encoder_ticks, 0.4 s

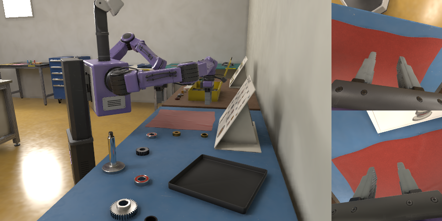R joints 98 28 84 74 -47 -109 -58, 592 -139 110, -1 0 -100, -67 -75 0, 44. L joints 130 23 59 120 -40 -75 62, 373 41 109, 0 0 -100, 62 78 0, 44. Torso joints 708. Base. Camera -226 -1357 466, 40 88 -27, 91 -42 -2
3164,2368,2999,2888,1513,809,1389,44,3533,2315,2725,3410,1593,1189,2754,44,708,0,0,2048

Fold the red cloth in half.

3157,2351,3003,2865,1504,808,1345,44,3532,2316,2725,3410,1594,1189,2753,44,708,0,0,2048
